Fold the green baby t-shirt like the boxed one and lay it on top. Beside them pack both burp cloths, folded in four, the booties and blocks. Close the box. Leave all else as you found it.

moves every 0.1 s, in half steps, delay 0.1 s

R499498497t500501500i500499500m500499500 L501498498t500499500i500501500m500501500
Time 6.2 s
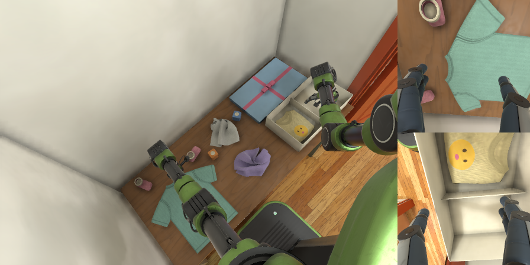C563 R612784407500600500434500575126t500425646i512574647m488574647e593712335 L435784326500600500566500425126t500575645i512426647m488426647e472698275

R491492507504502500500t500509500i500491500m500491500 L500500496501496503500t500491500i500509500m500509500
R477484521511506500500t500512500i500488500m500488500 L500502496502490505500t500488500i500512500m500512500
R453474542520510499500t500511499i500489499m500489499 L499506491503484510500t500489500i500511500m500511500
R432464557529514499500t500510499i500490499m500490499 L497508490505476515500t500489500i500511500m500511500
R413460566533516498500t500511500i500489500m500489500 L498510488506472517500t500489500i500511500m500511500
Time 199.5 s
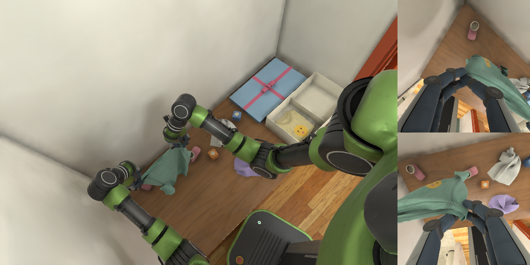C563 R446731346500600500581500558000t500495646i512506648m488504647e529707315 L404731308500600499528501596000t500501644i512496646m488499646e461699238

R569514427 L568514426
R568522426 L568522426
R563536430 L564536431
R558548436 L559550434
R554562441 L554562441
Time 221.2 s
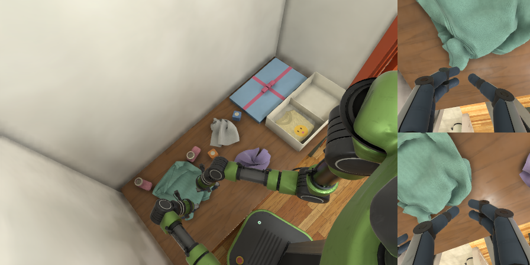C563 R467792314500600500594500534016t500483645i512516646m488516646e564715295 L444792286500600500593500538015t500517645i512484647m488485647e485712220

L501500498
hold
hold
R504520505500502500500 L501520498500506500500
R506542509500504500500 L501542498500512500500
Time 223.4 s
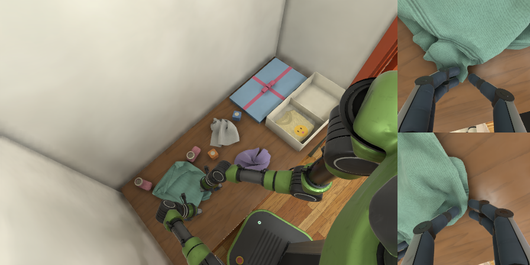C563 R469809317500600500596500529016t500483645i512516646m488516646e559715296 L444809286500600500598500521015t500517645i512484647m488485647e477708229

R503506500 L500504500
R503506500 L501504498
hold
R501502498
Lm500499500
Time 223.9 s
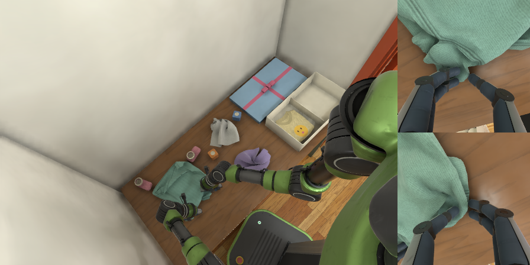C563 R469811318500600500596500529016t500483645i512516646m488516646e558715297 L444810286500600500598500521015t500517645i512485646m488485647e477708229

hold
Li500498501
hold
Rt500503500i500497500m500496500 Lt500496500i500503500m500504500
R503502500t500504500i500496500m500495500 L503502500t500495500i500504500
R503504500t500504500i500496500m500495500 Lt500495500i500504500m500505500
Rt500504500i500496500m500495500 L503504500t500495500i500504500m500505500
R504506498t500504500i500496500m500495500 Lt500495500i500504501m500505500
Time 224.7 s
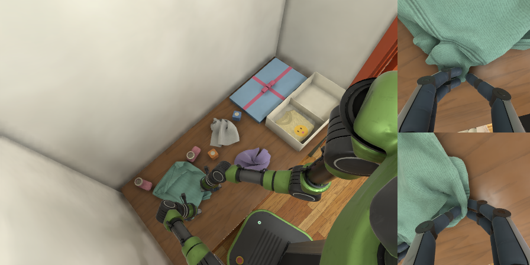C563 R469811317500600500596500529008t500487645i512513646m488511647e558715297 L444810286500600500598500521007t500512645i512488646m488488647e477708229

Ri500496500m500495500 Lt500495500m500505500
R504506498498500499500t500503501i500495500m500495500 Lt500495500i500504501m500505500
Rt500503501i500495500m500494500 Lt500494500i500504500m500505500
Rt500499501i500495500m500494500 Lt500494499i500501500m500506500
R506506499t500498500i500495500m500494499 Lt500498499m500506500
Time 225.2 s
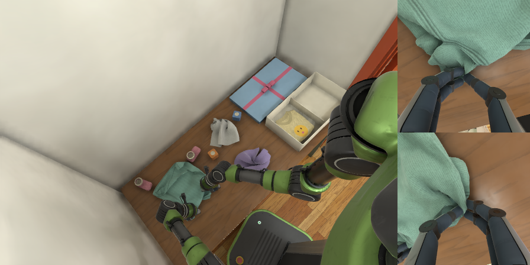C563 R469811317499600500596501529000t500491646i512507647m488506648e558715297 L444810286500600500598500521000t500507647i512492647m488494647e476708229

Ri500494500 Lt500492496i500505498m500505497
Rt500501500i500499500m500497499 Lt500484492i500512495m500511494
Rt500510496i500494496m500492496 Lt500476487i500518492m500516491
Rt500518491i500488492m500485492 Lt500477486i500519491m500516491
R504504498t500523487i500483490m500481489
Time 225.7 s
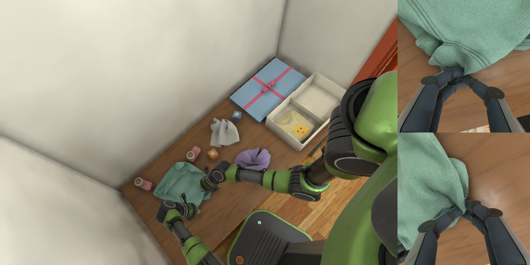C563 R469811317500600500596501529000t500491645i512504646m488503647e558715297 L444810286500600500598500521000t500503645i512492646m488498646e476708230

Rt500522488
R504504498i500484492 L504504498
hold
R504506498
L502504497
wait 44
R507492498500498500500 L502492494500496500500
R510478497500494500500 L499478492500490500500
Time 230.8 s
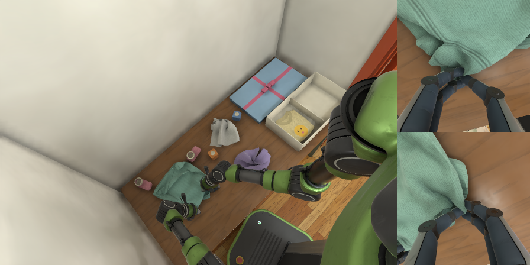C563 R469811317500600500596501529000t500492644i512503646m488503647e558715297 L444811286500600500598500521000t500503645i512492646m488499645e476708230

R515458496500490500500 L494460488500482500500
R518442496500488500500 L491444486500476500500
R520434493500486500500 L490438480500470500500
R523434492500484500500 L488438479500468500500
R524436491501480498500 L484442478500464500500
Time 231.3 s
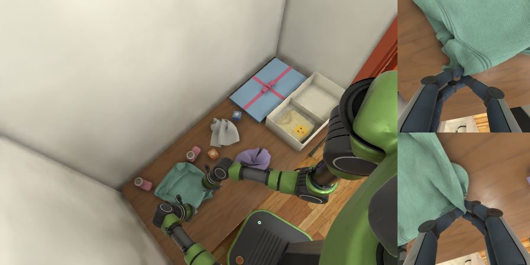C563 R473800316499600499593501537000t500492644i512503646m488503647e565715294 L442800283500600500592500538000t500502644i512492646m488499645e483712220

R526438489501478498500 L482446477500462500500
R526438489500476500500 L482450474500462500500
R527440488500476500500 L482452471500462500500
R528446486500478500500 L482456474500464500500
R527452488500480500500 L482462474499466502500
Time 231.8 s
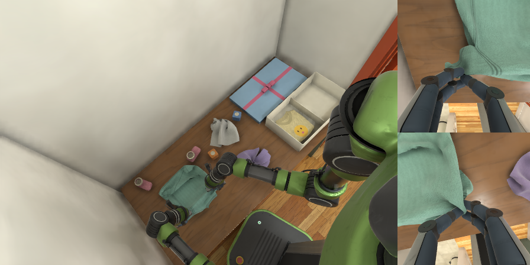C563 R477788314500600500586500551000t500492644i512503646m488502647e571715292 L438790278500600500580500560000t500502644i512493646m488499645e488713214

R523462490500484500500 L484472478499472502500
R519472492500488500500 L488480483499478502500
R512484494 L491488488
L495494494500494500500
hold
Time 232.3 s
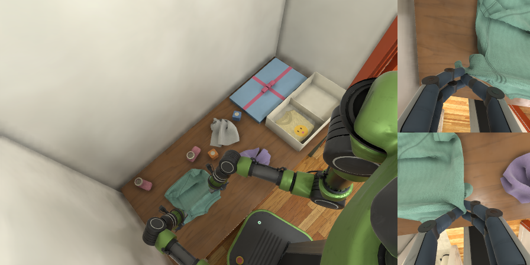C563 R481781312499600500580501560000t500491644i512502646m488502647e575714290 L436785275500600500569500573000t500503645i512494646m488499645e491714211

hold
hold
hold
R504502501501500498500
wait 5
R506512492 L502508494
R509526482 L508518489499498502500
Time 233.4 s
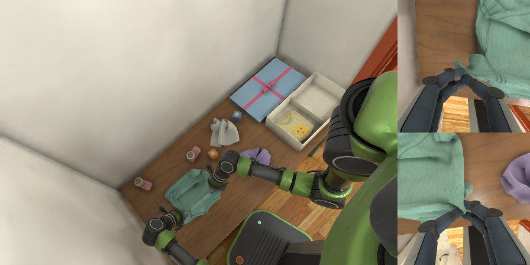C563 R481781312499600500580501560000t500491644i512502646m488502647e575714290 L435785275500600500568500573000t500503645i512494646m488499645e491714211

R512542467 L515532484499496502500
R515552456 L520540477
R517558448 L522546474500494500500
R515560444 L524548471500494500500
R513560442 L527550470502494501500
